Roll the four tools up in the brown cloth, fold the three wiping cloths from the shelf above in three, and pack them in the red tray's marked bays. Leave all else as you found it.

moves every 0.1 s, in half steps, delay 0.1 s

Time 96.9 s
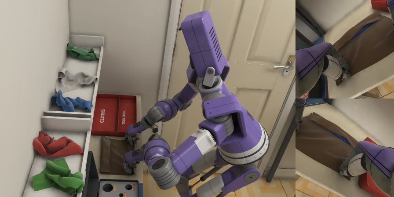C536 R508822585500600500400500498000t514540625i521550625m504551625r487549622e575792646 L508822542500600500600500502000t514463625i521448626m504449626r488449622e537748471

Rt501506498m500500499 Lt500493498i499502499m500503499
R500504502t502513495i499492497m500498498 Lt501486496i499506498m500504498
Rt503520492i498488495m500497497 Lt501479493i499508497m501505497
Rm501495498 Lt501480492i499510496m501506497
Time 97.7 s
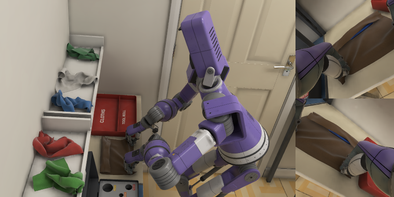C536 R508822585500600500400500498000t513544624i520551626m505549625r487547622e575792646 L508822542500600501600500502000t515456624i522449626m505453625r488453622e537748470

R500500500 L500502498
R498496501 L499498498
R498490501 L498490500
R496484499 L496484501498500500500
R496480499 L496480501
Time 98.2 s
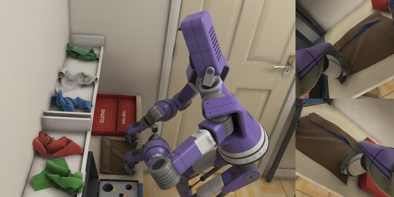C536 R508822585500600500400500498000t513544624i520551626m504549625r487547622e575792646 L508822541500600500600500502000t515455623i521448626m505453625r488453622e537748470

R496478499 L496480501t502485494
R496478499 L496478499
R496478499t502507497i501495498m500499499r500504500 L496478499
R496482499 L496482501
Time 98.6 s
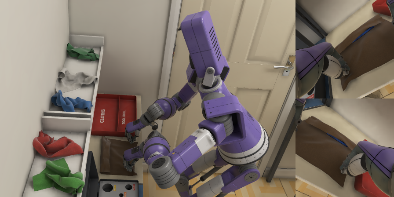C536 R507817585500600500400500498000t513544624i520551626m504549625r487547622e573791646 L507818541500600500600500502000t515455623i521448626m505453625r488453622e537746470

R496484499t502506498i500495498 L496484501t501492497i499508497m500499499r500496500
R496488501t501503499i500497499m500499500 L498488501
R498492501i500498499 L498492500t501491497r500497500
R500496500t501503499 Lt501494498i499507498
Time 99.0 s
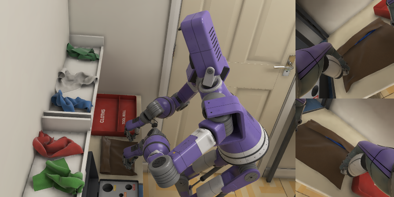C536 R506814585500600500400500498000t514543624i521551626m504550625r487550622e571791645 L506814541500600500600500502000t515455624i521448626m505452624r488450621e536744469

Rt501503499 Lt500499500i500504499m499499501
L500500500i500504499
Lt500500499i500503499m499498501
Lt500500499
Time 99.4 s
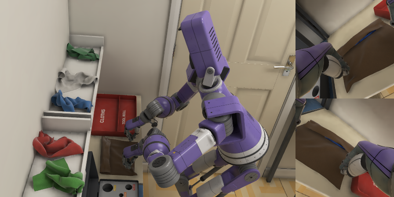C536 R506813585500600500400500498000t514543624i522552626m504550625r487551622e570791645 L506814541500600500600500502000t515456624i522448626m504451625r488449622e536744469

hold
Lt500497499m501500500
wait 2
Lm500501499
hold
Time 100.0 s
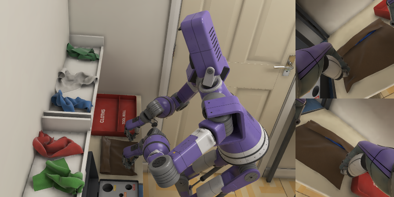C536 R506813585500600500400500498000t514543624i522552626m504550625r487551622e570791645 L506814541500600500600500502000t514459624i522450626m504450625r488449622e536744469

hold
Lm500501500
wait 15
Rt500502498i500498499
hold
Rt501503498
hold
hold
hold
hold
hold
hold
hold
Ri499498500
hold
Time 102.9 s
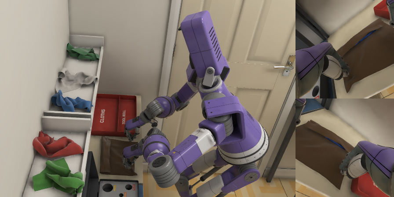C536 R506813585500600500400500498000t514543623i522551625m504550625r487551622e571791645 L506814541500600500600500502000t514459624i522450626m504450625r488449622e536744469

hold
hold
R500500500500494500500 L500500500500506500500t500497499i500499500
R502502500500488500500t500498500i500503500m500505500r500505500 L502500500500512500500t500503499i501494501m500496500r499495501e501488494
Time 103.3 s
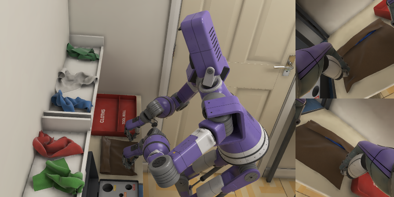C536 R507813585500600500400500498000t514543623i522551626m504550625r487551622e571791645 L506814541500600500600500502000t514459624i522450626m504450625r488449622e536744469

R502502500500482500500t500487501i501513502m500514501r500514501 L502502500500520500500t500512500i501486501m500487500r500489500
R504502499500478500500t500481501i501518501m500517501r500518500 L502502500500526500500t500518500i501481501m500483500r500485500
R502502499500472500500t500483501i500517501m500512500r500513500 L502504500500530498500t501516501i500483500m500488500
R504504499500470500500i499509499m500509500r500508499 L504502501500532498500i499489499m500491500r500490500
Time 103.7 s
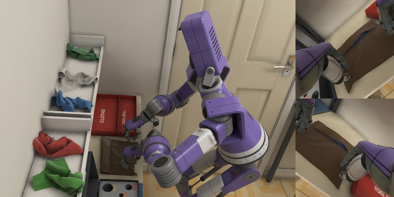C536 R507814585500600500401500484020t514529624i522565627m504564626r487565622e571790648 L507814542500600499599500487020t514471624i522436627m504437625r487437622e537742467

R504504499500470500500i499503499 L504502501500534500500i499496499
R504504499500468500500t501499500 L504504501500536500500t500501500e511480482
R504504499500468500500i500500499 L502504499502536500500
R504504499500468500500t501501500 L502502499502534500500t500499500
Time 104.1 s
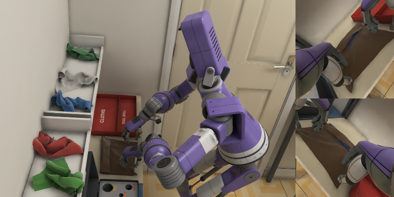C536 R508815584500600501407500463032t514523624i521570626m504570626r487570621e570786654 L507815542500600499593499463033t515478624i521429626m504430625r487430622e540739463

R504502499498470500500e488474530 L502502499500534500500i500501500
R504504499498470500500 L504504501500534500500
R504504501500468500500 L504504501500534498500
R504504499500468500500 L504504501500536498500
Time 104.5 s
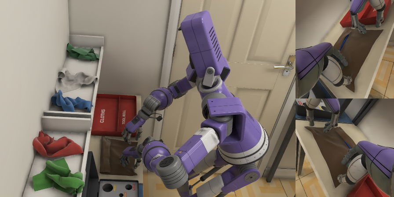C536 R509815584500600500418500443032t515524624i522570625m504570626r487570621e568782660 L508815542500600500581500442031t515477624i521430626m504430625r487430622e542735461

R505502497500468500500 L502502500500536500500e491468502
R502504499500468498500 L504504501500534500500
R504504499500468498500 L504504501500534498500e488472507
R504504499498468500500 L504504501500536498500e490480508
